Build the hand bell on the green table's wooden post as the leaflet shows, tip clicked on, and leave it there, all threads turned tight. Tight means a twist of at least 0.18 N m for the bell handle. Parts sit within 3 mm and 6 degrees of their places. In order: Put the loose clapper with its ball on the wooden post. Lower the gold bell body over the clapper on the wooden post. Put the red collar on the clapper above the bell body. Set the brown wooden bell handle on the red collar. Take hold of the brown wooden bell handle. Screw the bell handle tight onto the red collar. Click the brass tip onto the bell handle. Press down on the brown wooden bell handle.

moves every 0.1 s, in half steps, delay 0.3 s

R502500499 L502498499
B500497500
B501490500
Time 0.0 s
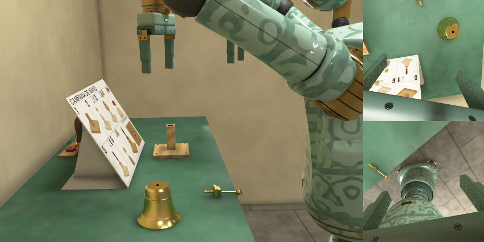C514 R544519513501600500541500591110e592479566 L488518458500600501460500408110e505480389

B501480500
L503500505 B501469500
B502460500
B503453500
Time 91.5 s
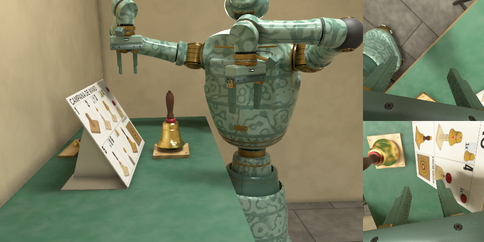C514 R452530552500600500401500485040e442502618 L546551487500600501414501449080e618500494

R393506514501504502500
R400516513499506503500
R409528514499506503500
R422542514501504502500
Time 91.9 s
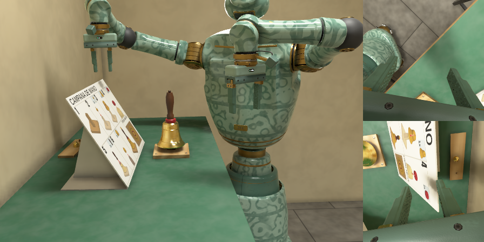C514 R429528554501600500401501488040e442499621 L546551487500600501414501449080e618500494

R435556514501504502500
R451572513501504502500
R462588514501504502500
R472600511501504502500
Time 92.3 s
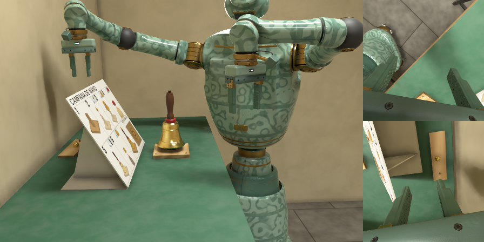C514 R409534557501600500400501492040e442500618 L546551487500600501414501449080e618500494

R480604510499506503500
R488606508
R495606507500504500500
R495602504
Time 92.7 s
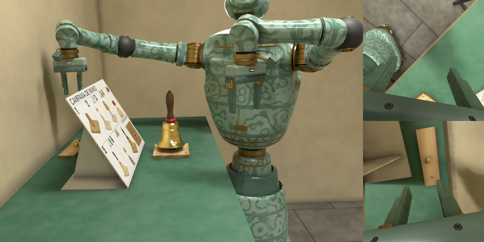C514 R400552560501600500400501495040e440509618 L546551487500600501414501449080e618500494

R497598504
R499582503
R499558503
R500534500
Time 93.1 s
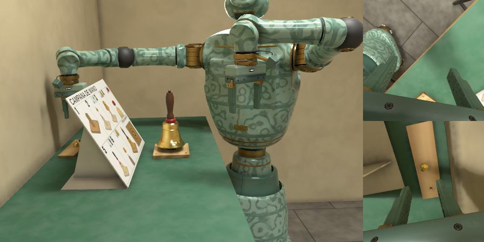C514 R398575561500600500400500498040e439520620 L546551487500600501414501449080e618500494

hold
hold
R503498501
hold
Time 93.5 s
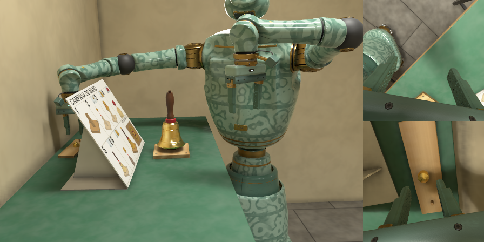C514 R398589561500600500400500498040e440527620 L546551487500600501414501449080e618500494

hold
R501516502
R501532502500502500500
R500540500
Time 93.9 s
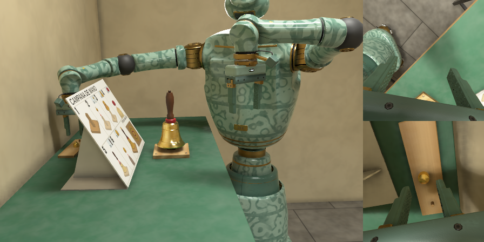C514 R398589561500600500400500498040e440527620 L546551487500600501414501449080e618500494

R500540500
R500532500
R500522500
R501510502
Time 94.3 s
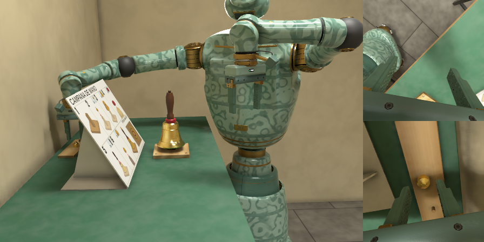C514 R398595561501600500400501499040e440529619 L546551487500600501414501449080e618500494

hold
hold
R500498500
R500498500501500502460
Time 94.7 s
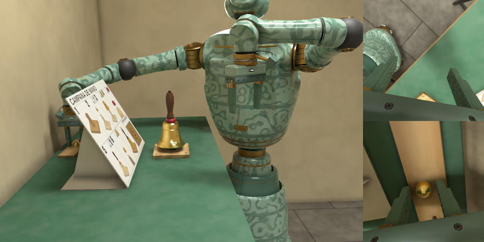C514 R398600561500600500400500499040e440532618 L546551487500600501414501449080e618500494

hold
hold
hold
R500488500
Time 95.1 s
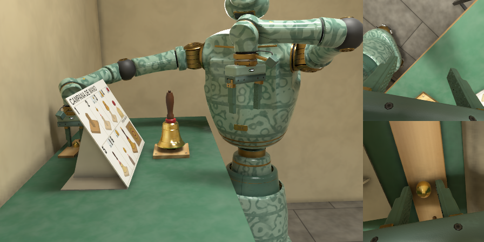C514 R398600561500600500400500499023e440532618 L546551487500600501414501449080e618500494

R500466500
R503452501
R503452501
R501466502
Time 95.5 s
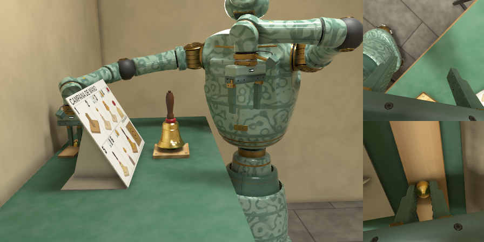C514 R398599561500600500400500499021e440532618 L546551487500600501414501449080e618500494

R500484500
hold
hold
hold
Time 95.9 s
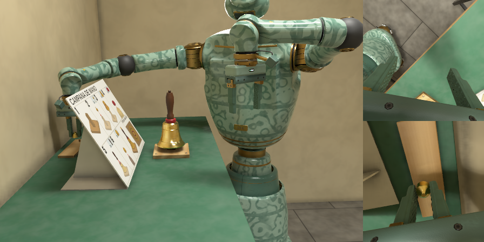C514 R398590561500600500400500499021e440528620 L546551487500600501414501449080e618500494

R503472501498498501500
R503442501
R504412503499492498500
R505394502501486497500
R507386501502480499500
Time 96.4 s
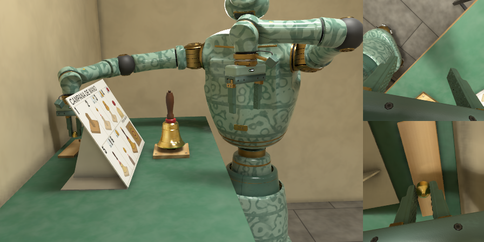C514 R398588561499600500400499499021e440527620 L546551487500600501414501449080e618500494

R511386499500474500500
R517388498500470500500
R524390499502468499500
R536398496502468499500
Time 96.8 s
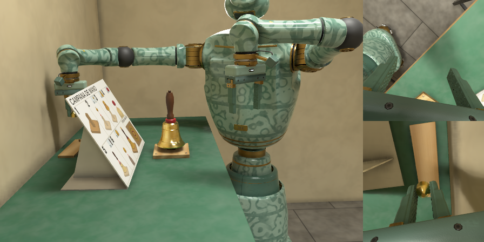C514 R399567561500600500401500489021e439517621 L546551487500600501414501449080e618500494

R546408493500470500500
R556424491500472500500
R566438485500472500500
R583456479501472497500
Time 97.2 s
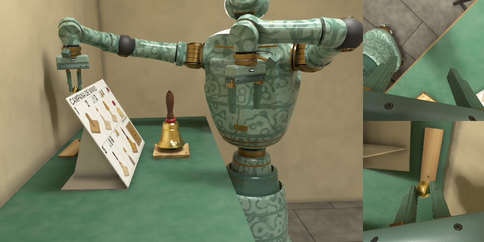C514 R404544560500600500406500467021e440506621 L546551487500600501414501449080e618500494

R598470477501470497500
R606484475500468500500
R610496475500468500500
R613504476499468498500
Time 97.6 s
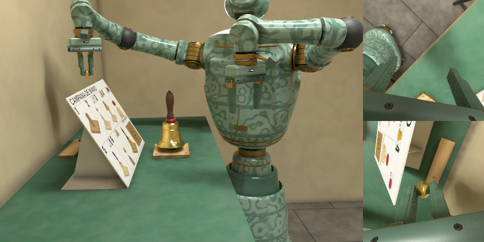C514 R418531557500600500415500447021e442499622 L546551487500600501414501449080e618500494

R613510476501466497500
R613514476501466497500
R613516476499468498500
R613518480499470498500
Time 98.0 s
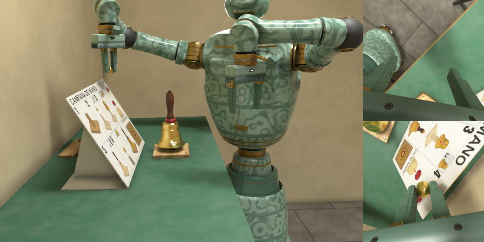C514 R441529552499600500430499429021e442499621 L546551487500600501414501449080e618500494

R612520483499474498500
R613522485499480498500
R612524488500486496500
R600522491
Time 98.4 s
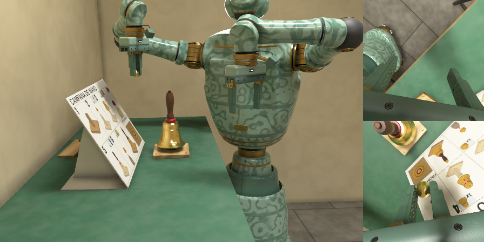C514 R465532548499600500449500414021e443500613 L546551487500600501414501449080e618500494

R584520494
R554520496499500498500
R526520498
R509512500
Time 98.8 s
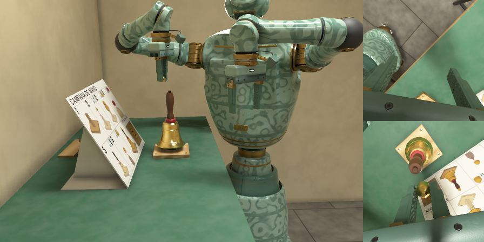C514 R487537545500600501459500409021e446503601 L546551487500600501414501449080e618500494

R503504501
hold
hold
R486504507
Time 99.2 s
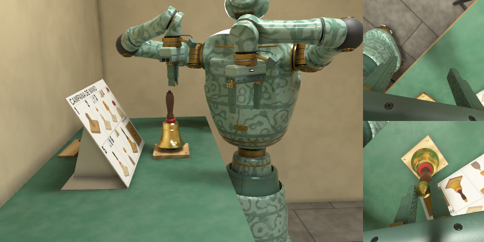C514 R495541545500600500459500409021e448506596 L546551487500600501414501449080e618500494

R474510511501500502500
R479514508
R492516502
R498514501
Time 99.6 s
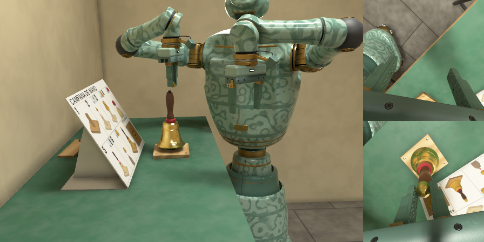C514 R493542546500600500459500409021e447506597 L546551487500600501414501449080e618500494

R501510502
R501510502
R501510502
hold
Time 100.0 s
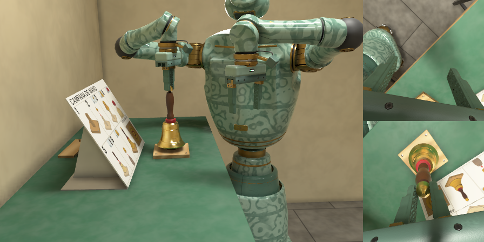C514 R491545546500600501459500409021e446508599 L546551487500600501414501449080e618500494

hold
R501510502
R501516502
R501522502
R500528500
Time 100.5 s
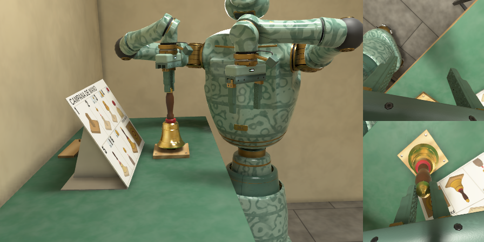C514 R491546546499600500459500409021e445509599 L546551487500600501414501449080e618500494

R498528501
R499524503
hold
hold
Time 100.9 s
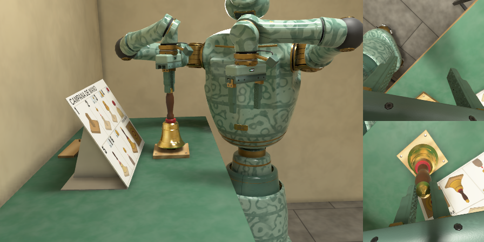C514 R491547546499600500459499409021e445510599 L546551487500600501414501449080e618500494

R499514503
R499504503
R501500502
R501496502
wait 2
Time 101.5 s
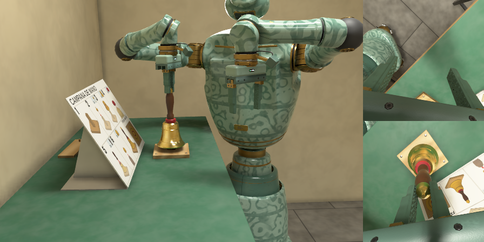C514 R491547546500600500459500409021e445510599 L546551487500600501414501449080e618500494

R501496502500500500519
hold
hold
hold
R501488502
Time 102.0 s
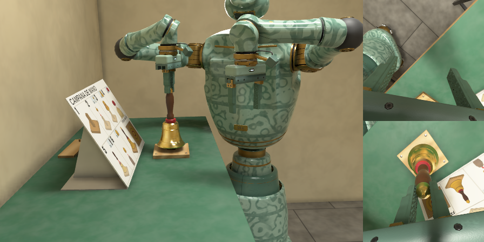C514 R491547546500600500459500409030e445510599 L546551487500600501414501449080e618500494

R501466502
R502448504
R503440510
R509442527
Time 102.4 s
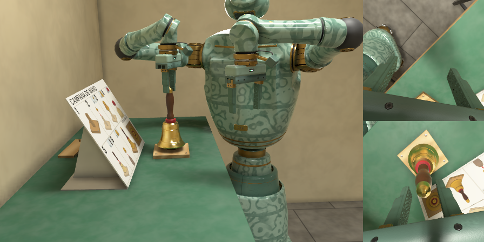C514 R491546546500600500459500409040e445509599 L546551487500600501414501449080e618500494

R519450553
R526456572
R527460578
R523466569
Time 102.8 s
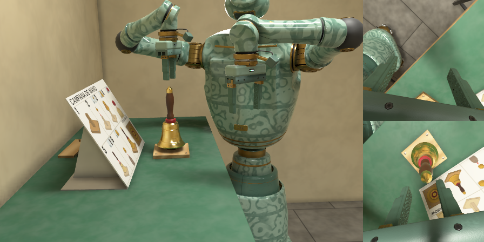C514 R491534549500600500459500409040e447502601 L546551487500600501414501449080e618500494

R518476551
R510486530
R504494513
R502498504502500499500
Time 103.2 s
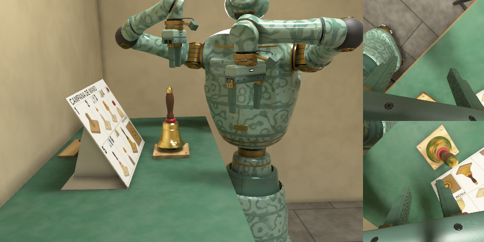C514 R497526564499600500459499409040e445498607 L546551487500600501414501449080e618500494

hold
hold
hold
hold
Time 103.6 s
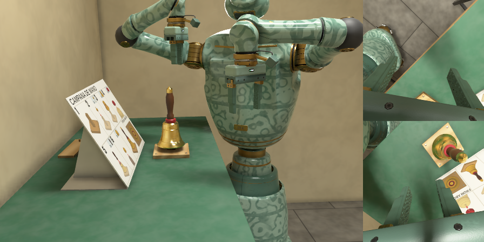C514 R498524568499600500459500409040e445497608 L546551487500600501414501449080e618500494

hold
hold
hold
hold
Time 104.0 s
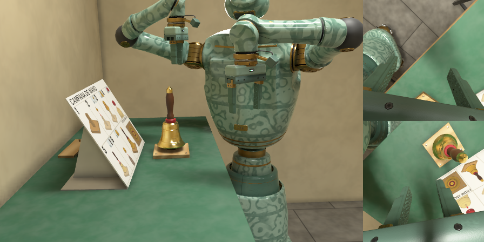C514 R498524568500600501459500409040e445497608 L546551487500600501414501449080e618500494

hold
hold
hold
hold
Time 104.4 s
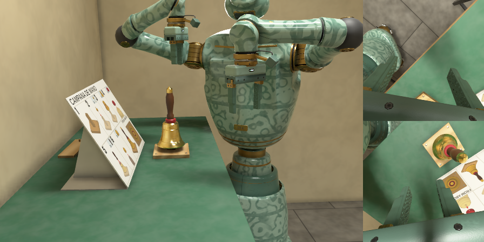C514 R498524567500600501459500409040e445497608 L546551487500600501414501449080e618500494

done
